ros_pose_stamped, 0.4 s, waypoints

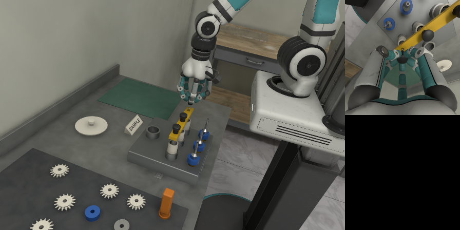R 367 85 206, 0 0 -100, 99 -10 0, 18, tips 0 -17 145, 16 -5 145, 9 14 145, -10 14 146, -17 -5 145. Base. Camera 274 879 638, 15 -82 -54, -95 -27 15
pose: {position: {x: 0.3668, y: 0.0848, z: 0.2063}, orientation: {x: -0.743, y: -0.669, z: 0.001, w: 0.001}}
gripper: {position: 0.0180}
thumb: {thumb_x: 0.0000, thumb_y: -0.0171, thumb_z: 0.1448}
index: {index_x: 0.0162, index_y: -0.0049, index_z: 0.1453}
middle: {middle_x: 0.0094, middle_y: 0.0140, middle_z: 0.1455}
ring: {ring_x: -0.0102, ring_y: 0.0137, ring_z: 0.1460}
little: {little_x: -0.0166, little_y: -0.0051, little_z: 0.1453}
base: {forward: 0.0000, left: 0.0000, turn_left: 0.000}

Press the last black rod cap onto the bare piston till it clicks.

pose: {position: {x: 0.3662, y: 0.0853, z: 0.2026}, orientation: {x: -0.740, y: -0.672, z: -0.003, w: -0.008}}
gripper: {position: 0.0356}
thumb: {thumb_x: 0.0000, thumb_y: 0.0169, thumb_z: 0.1168}
index: {index_x: -0.0287, index_y: 0.0090, index_z: 0.0983}
middle: {middle_x: -0.0177, middle_y: -0.0239, middle_z: 0.0972}
ring: {ring_x: 0.0172, ring_y: -0.0261, ring_z: 0.0950}
little: {little_x: 0.0287, little_y: 0.0091, little_z: 0.0974}
base: {forward: 0.0001, left: 0.0000, turn_left: 0.000}
